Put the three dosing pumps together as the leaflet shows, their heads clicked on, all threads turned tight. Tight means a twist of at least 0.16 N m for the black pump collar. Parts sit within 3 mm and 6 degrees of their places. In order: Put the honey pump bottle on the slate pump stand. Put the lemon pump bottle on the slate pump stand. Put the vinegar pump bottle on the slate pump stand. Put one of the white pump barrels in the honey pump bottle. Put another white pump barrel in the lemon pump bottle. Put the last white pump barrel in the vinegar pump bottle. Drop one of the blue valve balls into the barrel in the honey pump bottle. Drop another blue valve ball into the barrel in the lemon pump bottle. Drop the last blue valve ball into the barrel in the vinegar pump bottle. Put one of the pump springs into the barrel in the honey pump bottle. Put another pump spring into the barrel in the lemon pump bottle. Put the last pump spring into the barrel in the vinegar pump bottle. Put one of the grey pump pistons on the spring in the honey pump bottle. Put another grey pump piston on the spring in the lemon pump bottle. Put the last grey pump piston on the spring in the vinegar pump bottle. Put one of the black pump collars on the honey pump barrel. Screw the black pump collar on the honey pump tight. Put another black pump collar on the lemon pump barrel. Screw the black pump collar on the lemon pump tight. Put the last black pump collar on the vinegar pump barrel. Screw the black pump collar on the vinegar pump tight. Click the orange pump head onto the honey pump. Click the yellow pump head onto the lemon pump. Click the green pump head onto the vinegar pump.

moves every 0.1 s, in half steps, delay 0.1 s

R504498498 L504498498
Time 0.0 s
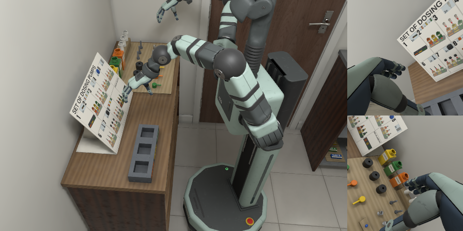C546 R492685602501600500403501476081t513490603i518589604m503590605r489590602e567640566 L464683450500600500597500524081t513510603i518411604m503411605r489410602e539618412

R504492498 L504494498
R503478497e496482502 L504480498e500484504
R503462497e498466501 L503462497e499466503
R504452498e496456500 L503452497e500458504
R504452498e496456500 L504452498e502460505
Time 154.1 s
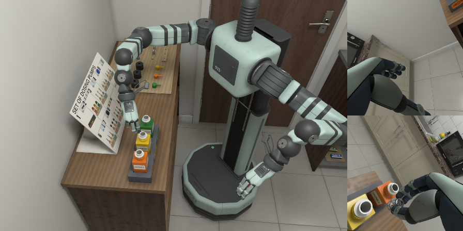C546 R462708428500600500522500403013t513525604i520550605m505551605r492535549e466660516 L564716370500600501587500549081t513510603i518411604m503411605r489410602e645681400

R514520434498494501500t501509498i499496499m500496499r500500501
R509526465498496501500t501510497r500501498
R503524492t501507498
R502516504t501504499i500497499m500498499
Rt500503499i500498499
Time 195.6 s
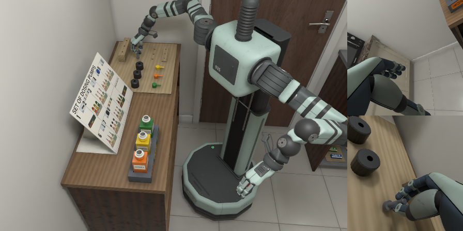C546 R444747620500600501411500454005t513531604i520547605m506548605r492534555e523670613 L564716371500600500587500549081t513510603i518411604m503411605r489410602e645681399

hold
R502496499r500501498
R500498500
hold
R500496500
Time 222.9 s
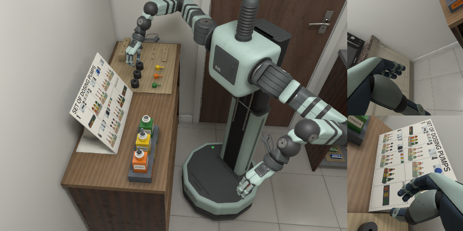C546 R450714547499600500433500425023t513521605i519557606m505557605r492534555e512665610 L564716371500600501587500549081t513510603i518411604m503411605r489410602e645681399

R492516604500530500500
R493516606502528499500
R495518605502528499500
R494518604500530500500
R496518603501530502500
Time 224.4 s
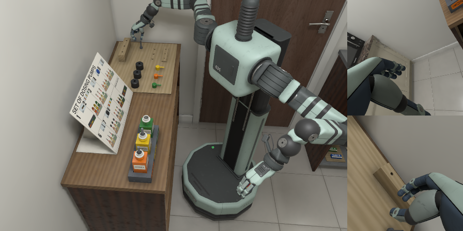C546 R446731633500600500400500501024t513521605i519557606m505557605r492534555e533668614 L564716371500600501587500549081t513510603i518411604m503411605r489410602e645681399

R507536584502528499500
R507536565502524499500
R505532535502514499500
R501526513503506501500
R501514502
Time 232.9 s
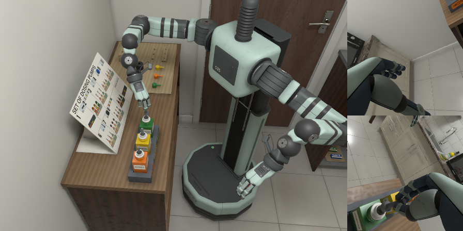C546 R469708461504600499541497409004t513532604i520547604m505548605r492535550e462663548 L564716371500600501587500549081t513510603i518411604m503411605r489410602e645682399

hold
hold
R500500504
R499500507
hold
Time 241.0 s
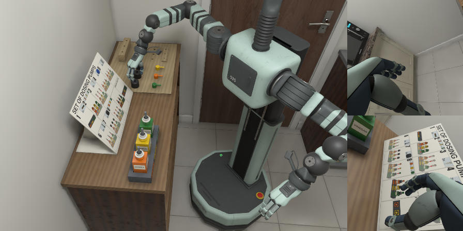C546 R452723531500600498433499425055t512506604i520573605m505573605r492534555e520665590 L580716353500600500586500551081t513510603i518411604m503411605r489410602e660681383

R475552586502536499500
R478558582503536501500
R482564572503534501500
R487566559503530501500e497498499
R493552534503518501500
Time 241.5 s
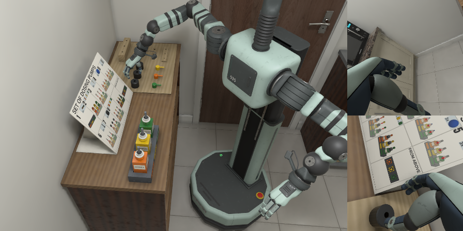C546 R446739552501600500412500452059t512504604i520575605m505575605r492534555e525665592 L580716353500600500586500551081t513510603i518411604m503411605r489410602e660681383

R499536513500508500500
R501518502
hold
hold
hold
hold
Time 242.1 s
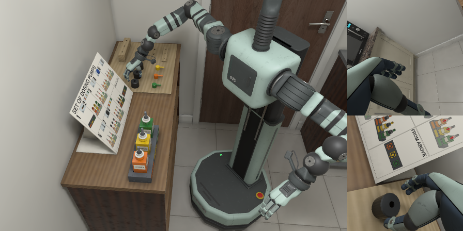C546 R445746555501600500410501457059t512504604i520575605m505575605r492534555e523665591 L580716353500600500586500551081t513510603i518411604m503411605r489410602e660681383

R502498499
R503498497
R503498497
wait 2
R503506501
R503516501
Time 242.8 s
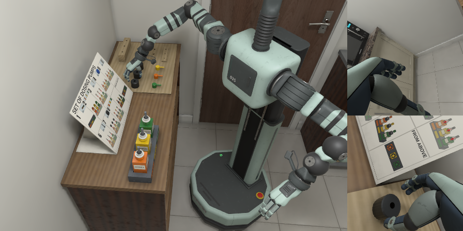C546 R445746555501600500410500457059t512504604i520575605m505575605r492534555e523665591 L580716353500600500586500551081t513510603i518411604m503411605r489410602e660681383

R501528502
R500534500
R502530499
R503520501
hold
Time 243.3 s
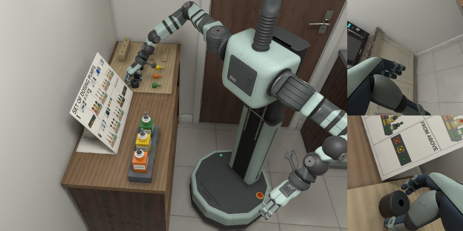C546 R445753555501600500410500457059t512504604i520575605m505575605r492534555e520666590 L580716353500600500586500551081t513510603i518411604m503411605r489410602e660681383

hold
hold
Rt500504500i499496500m500496500
Rt500505500i499494500m500495500
Rt500505500m500495500
Rt500505500i500495500m500495500
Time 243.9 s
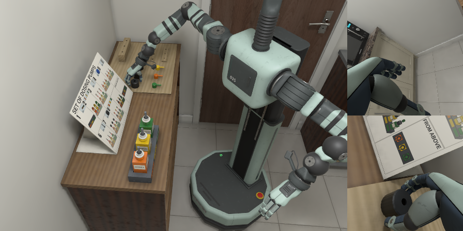C546 R445754555501600500410500457053t512506604i520572605m505572605r492534555e520667590 L580716353500600500586500551081t513510603i518411604m503411605r489410602e660681383

Rt500504500i500495500m500495500
Rt500504500
Rt500507500i500497500m500497500
Rt501518497i500492499m500492498r500500498
Rt502529492i499486497m500487496
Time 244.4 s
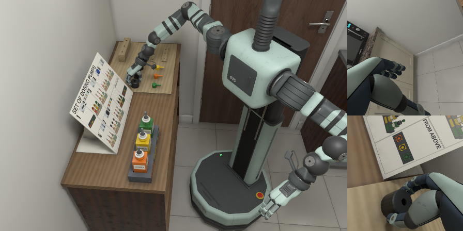C546 R445754555501600500410500457042t512512605i520566605m505566605r492534555e520667590 L580716353500600500586500551081t513510603i518411604m503411605r489410602e660681383

R502500499t502525494i499487498m500488497r500500498
R502496499t502520495i499488498r500500498
R502488499t501514498i499491499m500492499r500500498
R501482502t501510498i499494499m500494499r500500498
R500480500t501508499i499495499m500495499r500500498
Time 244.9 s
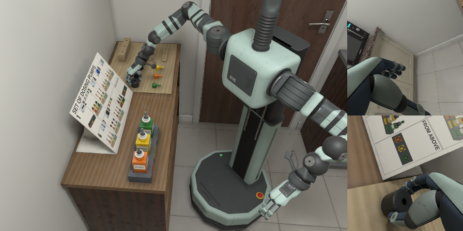C546 R445753555501600500410500457039t512514604i520565605m505566605r492534552e520667590 L580716353500600500586500551081t513510603i518411604m503411605r489410602e660681383

R502486499t501506499i499496499m500496499r500500498
Rt501505500i499497500m500497500r500500498
Rt501504500i500498500m500498500r500501499
Rr500501500
Rt500505499i500497500m500497499r500500501
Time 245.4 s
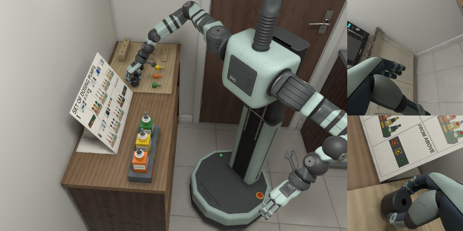C546 R445751555501600500410500457041t513512605i520565605m505566605r492535549e521666591 L580716353500600500586500551081t513510603i518411604m503411605r489410602e660681383

R502490499t500507499
R503478497500498500500
R504462480500490500500
R509446452500482500500i499496500r500501499
R511440427500474500500
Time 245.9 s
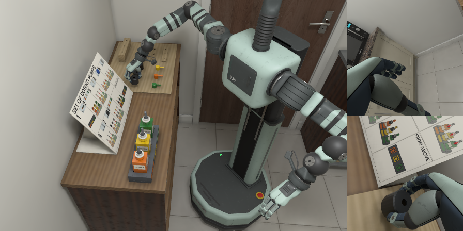C546 R446745551500600500412500452040t513513604i520565605m505566605r492535550e523666591 L580716353500600500586500551081t513510603i518411604m503411605r489410602e660681383

R511442412500470500500t500505500i499498500
R508448405500468500500t500504500m500498500r500500501
R506450401500468500500r500499502
R508452400498468501500t500503500i500499500
R508454400498468501500r500499502
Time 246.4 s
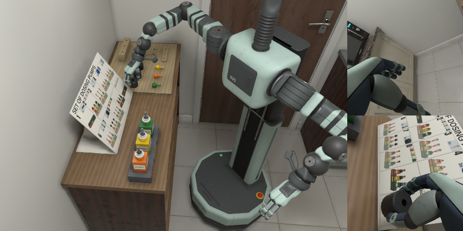C546 R448730526500600500429500429041t513512605i520564606m505566605r492535551e516666588 L580716353500600500586500551081t513510603i518411604m503411605r489410602e660681383

R508456400500468500500t500502500m500499500
R509458397500468500500r500500502
R509458397498468501500
R509460397498468501500t500504500
R507460398500468500500m500498499
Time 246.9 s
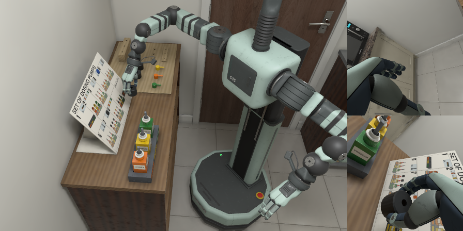C546 R450719498499600500454499411041t513512605i520565606m505566606r492534553e500666577 L580716353500600500586500551081t513510603i518411604m503411605r489410602e660681383

R509462397500468500500
R511464397500468500500e441490421
R512466398500468500500e446494413
R513466398498468501500r500500499
R515468397499468503500
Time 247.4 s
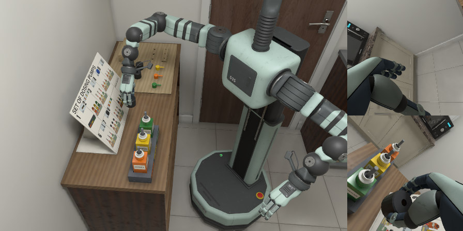C546 R453709469500600500484500401041t513512605i520565606m505566605r492534553e483663556 L580716353500600500586500551081t513510603i518411604m503411605r489410602e660681383

R515470397499470503500
R517472396501470502500
R520474397501468502500
R522478396498468501500
R526484396498470501500e502484383
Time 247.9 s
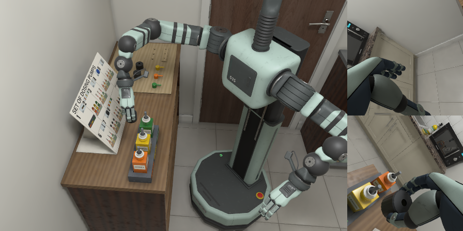C546 R458702440499600500514500401041t513512605i520565606m505566605r492534552e476656529 L580716353500600500586500551081t513510603i518411604m503411605r489410602e660681383

R527490398499470503500
R528502406501472502500
R526512421499476503500
R518522448498482501500
R508526479500490500500
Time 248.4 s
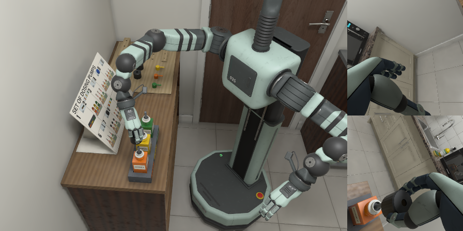C546 R465702414498600499539500408041t513512605i520565606m505566605r492534552e480651498 L580716353500600500586500551081t513510603i518411604m503411605r489410602e660681383

R502522499
R500510504498500501500
hold
hold
hold
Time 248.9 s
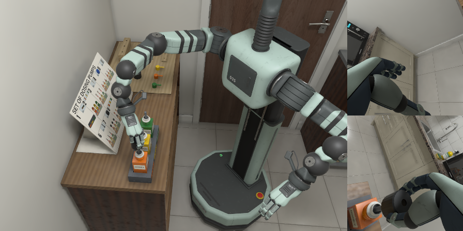C546 R465706413498600499542500409041t513512605i520565606m505566605r492534552e481653494 L580716353500600500586500551081t513510603i518411604m503411605r489410602e660681383

hold
hold
R501500508
hold
hold
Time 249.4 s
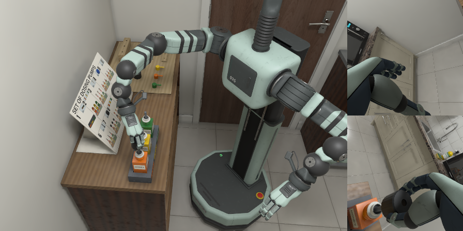C546 R465706413498600499542500409041t513512605i520565606m505566605r492534552e481653494 L580716353500600500586500551081t513510603i518411604m503411605r489410602e660681383

R502498504
hold
R502500504502500499500
R502506505502500495500
R502516504503500492500
R502530504504500494500
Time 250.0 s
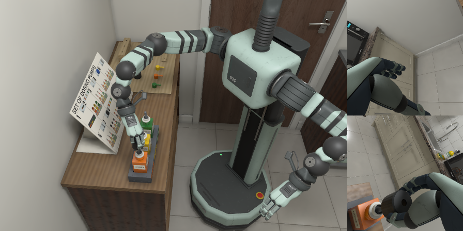C546 R465708413501600500542500409041t513512605i520565606m505566605r492534552e481653494 L580716353500600500586500551081t513510603i518411604m503411605r489410602e660681383

R502538504
R502542504
R500542504
R500538504
R502536504
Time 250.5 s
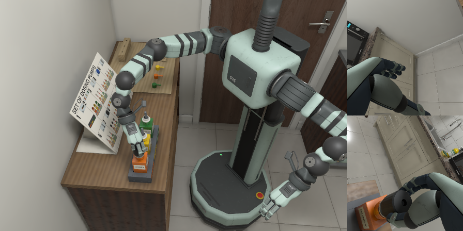C546 R465719413503600502542501409041t513512605i520565606m505566605r492534552e481659492 L580716353500600500586500551081t513510603i518411604m503411605r489410602e660681383

R503528503
R502520504500504500500e498522496
R502510504500520500500
R502504504501542502500
R502500504499570503500
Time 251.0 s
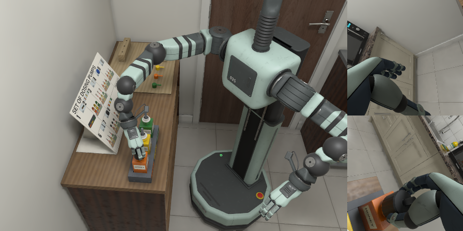C546 R466724413503600502532501405041t512512605i520565606m505566605r492534552e480664494 L580716353500600500586500551081t513510603i518411604m503411605r489410602e660681383

R501498502499590503500t501505499i500498499m500498500
R500498500499598503500t502505499r500500499
R500498500500600504500e504512485
R500498500499600503500t502506500m500497500
R500500500500600500500t502507500i499497500m500496500r500500499
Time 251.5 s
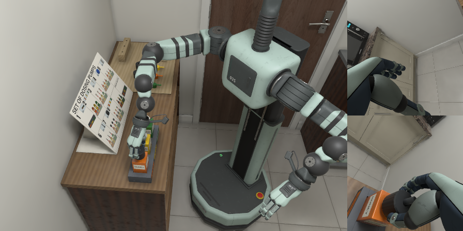C546 R465724413500600501448501414041t512513604i520565605m506566605r492534552e477670502 L580716353500600500586500551081t513510603i518411604m503411605r489410602e660681383

R500500500500600500500r500501498e538470404
R501500502503600501500e559444386
R501502502503594501500t502505500m500497500e579424382
R500502504503588501500t502503500i500498500m500498500e598428386
R496496506501564502500t501502500r500499501e581460418
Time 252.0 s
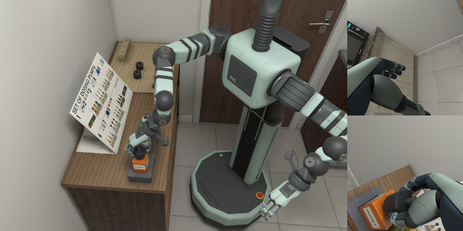C546 R465725413501600501401501488040t513513605i520564605m506566606r492535550e490659477 L580716353500600500586500551081t513510603i518411604m503411605r489410602e660681383

R496492506499530503500i500499500r500499502
Rt500502500r500499503
hold
Rt500502500r500500502
hold
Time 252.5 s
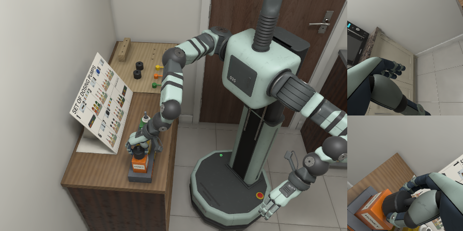C546 R464725413500600501400500509041t513512605i520564605m506566606r492534553e500653468 L580716353501600500586500551081t513510603i518411604m503411605r489410602e660681383

hold
R503496501t500503499
Rt500504499m499497499
hold
hold
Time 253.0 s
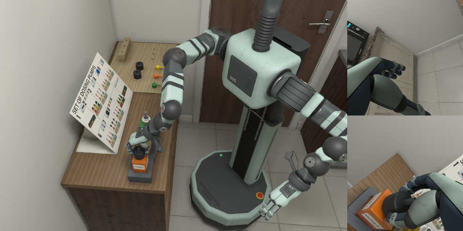C546 R465725413500600501400500509041t513512604i520565605m505566606r492534553e500653467 L580716353500600500586500551081t513510603i518411604m503411605r489410602e660681383

Rt500502500m500499500
R502498505500496500500t500501500e503490501
R502496505500480500500t500499500i500501500m501500500e492472517
R502496505500460500500m500501500e477460537
R501496506499430498500t500499500i500502500
R501498506499406498500t500498500m500502500
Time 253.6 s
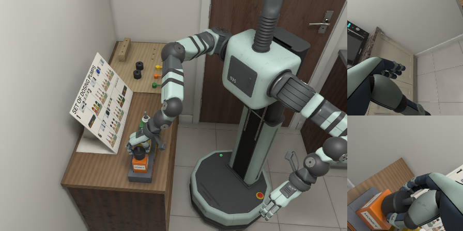C546 R465725413500600501400500493043t513511604i520566606m505567606r492534553e498648472 L580716353500600500586500551081t513510603i518411604m503411605r489410602e660681383

R501498506498398501500t500496500i500504500m500504500
R502498504498396501500t500494500i500508500m500506500r500500501
R501498502500394500500t500496500i500507500
R500496500499394498500i500503500m500503499r500500502
R500498500499394498500m500501499
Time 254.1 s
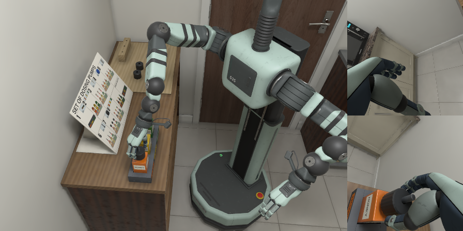C546 R465724414500600501447501415054t513506605i520573606m505573606r492534554e484642495 L580716353500600500586500551081t513510603i518411604m503411605r489410602e660681383

R499500503498394501500
R499500503498394501500
R499498503499400498500t500502500m500498500r500499500
R501498502499420498500t500505500i500496500m500495500
R503500503500444500500
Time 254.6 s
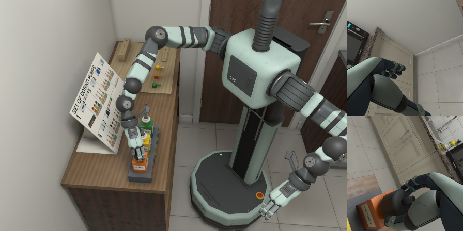C546 R465724413500600500542500409055t513506604i520573606m505573605r492534555e483647493 L580716353500600500586500551081t513510603i518411604m503411605r489410602e660681383

R502500505500472500500t500505500i500496500m500495500
Rt499504500i500496500m500495500
Ri500496500
Rt500508499m500497499r500500499
Rt502521496i499491499m500491498r500500498
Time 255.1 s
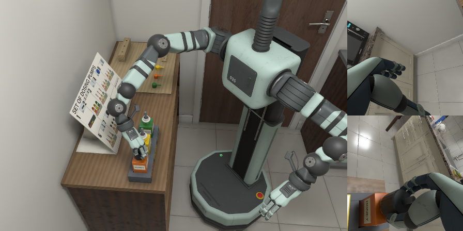C546 R465724414500600500564500423043t512511605i520567606m505566605r492533555e484651488 L580716353500600500586500551081t513510603i518411604m503411605r489410602e660681383

R501498502500508500500t503531491i499486497m500486495r500500497
R501498502500542500500t502525494i499489498m500488497
R501498502500578500500t501521495i499489498r500500498e482474554
R502498504500594500500t501513498i499493499m500492499r500500498
R500498504498598501500t501508499i499496499m500494499r500500498
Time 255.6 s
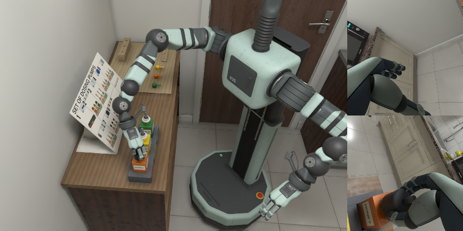C546 R465724413500600500537500407039t513514604i520565605m505566605r492533552e482648495 L580716353500600500586500551081t513510603i518411604m503411605r489410602e660681383

R500498500498598501500t501507500i499497500m500495500r500500498
R500498500500598500500t501506500r500500498
R501498502500598500500t502505500i500498500m500496500r500501499
R499498503500598500500i500499500e526496440
R501500502500600500500t502504499m500497499r500501501
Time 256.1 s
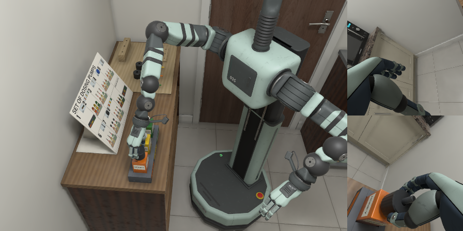C546 R465724413501600501447501415041t512513605i520565605m505566606r492534549e484642496 L580716353500600500586500551081t513510603i518411604m503411605r489410602e660681383

R501500502500600500500t501503499r500500502
R502500504501600502500r500500502
R503502503503592501500t501502500i499500500m500498500
R503500503500558500500t500501500i499500500m500499500r500500499e554516434
R504500505500518500500t500500501i500501500m500501500
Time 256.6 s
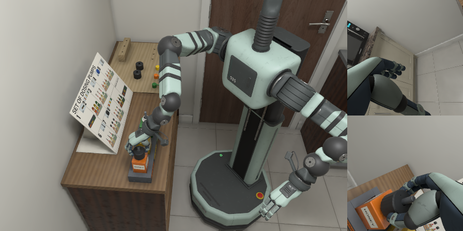C546 R465725413500600501400500490041t513512604i520566606m506566605r492534551e497646473 L580716353500600500586500551081t513510603i518411604m503411605r489410602e660681383

R501498506500484500500t500499500e501482506
R500500504500460500500t500499500i501501500m500501500
R499498503500434500500t500498500i500501500m500501500
R501498502499410498500t500497500i500503500m500503500
R501496502499400498500t500494500i500506500m500506500r500500501
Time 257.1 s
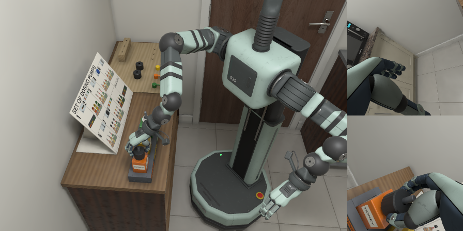C546 R465725414500600501405500470044t513511605i520567606m506568605r492534550e495641477 L580716353500600500586500551081t513510603i518411604m503411605r489410602e660681383

R501496502498400501500r500500503
R499498503498400501500m500503500r500500504
R499498503499398498500t500499500r500500504
R499498503499398498500
R501498502498398501500
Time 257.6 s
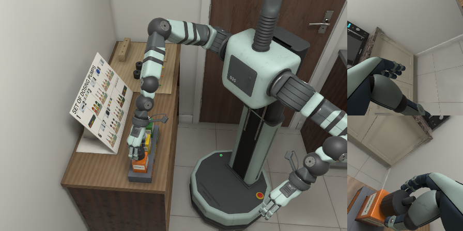C546 R465725414500600501469501405056t513505605i520573606m506573605r492534554e485639496 L580716353500600500586500551081t513510603i518411604m503411605r489410602e660681383

R499500503498400501500
R499500503499404498500t500501500i500499500m500498500
R502500504499424498500t500504500i500496500m500495500
R502500504500448500500
R502498505500472500500t500504500i500496500m500495500
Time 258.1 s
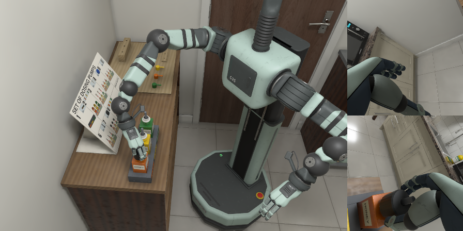C546 R465725413501600500554499416053t513506605i520572606m506572606r492534555e484648490 L580716353500600500586500551081t513510603i518411604m503411605r489410602e660681383

Rt500504500i500495500m500496500
Rt500504500
Rt500501500i499500500m500499500
Rt500509499i499497500m499495499r500500499
Rt501521496i499491498m499490497r500500497
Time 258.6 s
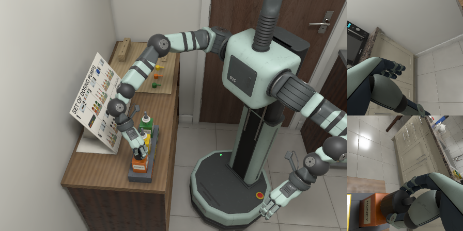C546 R465725414501600500564499423044t513511605i520567606m506566606r492534555e485651488 L580716353500600500586500551081t513510603i518411604m503411605r489410602e660681383

R501500502t502528493i499487498m499486496
R500500500t502522495i499491498m500489497
Rt501518497r500500498
R501500502t500509499i500496500m500494499r500500498
Rt500506499i500497500m500495499r500500498
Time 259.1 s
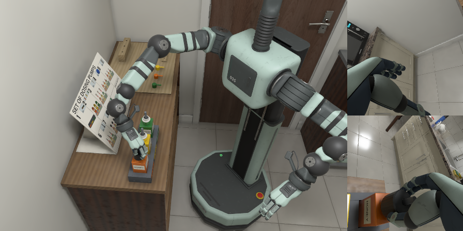C546 R465725413501600500564499423039t513513604i519564605m505565605r492534551e485651487 L580716353500600500586500551081t513510603i518411604m503411605r489410602e660681383

Rt500505500i500498500m500496500r500500498
R502500504500522500500t500505500i500498500r500501499
R499500503500562500500t500504500i500499500m500497500e489466544
R500498504500590500500r500500501
R500498504500598500500r500500502
R501498502500598500500t500504500
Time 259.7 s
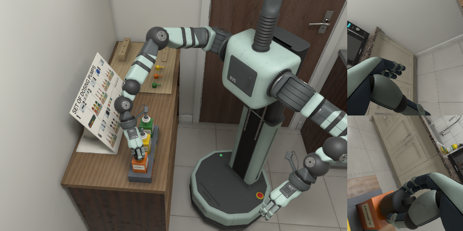C546 R465725413501600500529500404041t512511605i520565605m505565606r492535550e483645495 L580716353500600500586500551081t513510603i518411604m503411605r489410602e660681383

R501498502500598500500t501504500r500500502
R500498500499598503500
R501498502499600503500
R501500502500600500500
R501500502500598500500e540516418
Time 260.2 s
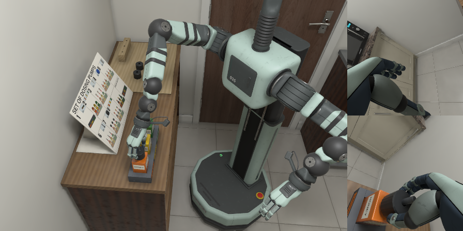C546 R465725413500600501439500420041t512511605i520565605m505565606r492535552e487638492 L580716353500600500586500551081t513510603i518411604m503411605r489410602e660681383

R501500502500598500500
R499502503502600499500
R502502504502578499500t501502500m500498500
R506500504500536500500t500501500i500501500m500501500
R504500505500498500500t500499500
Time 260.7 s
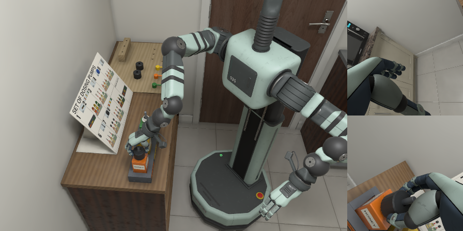C546 R465725413501600501400501495041t512511605i520565605m505565606r492535552e500645470 L580716353500600500586500551081t513510603i518411604m503411605r489410602e660681383

R500500504500474500500i500501500m500501500
R499498503500448500500t500498500i500501500
R500498500498420501500t500498500i500501500m500501500
R501496502498404501500t500495500i500505500m500505500
R502496504500400500500t500495500i500507500m500507500r500499502e450490588
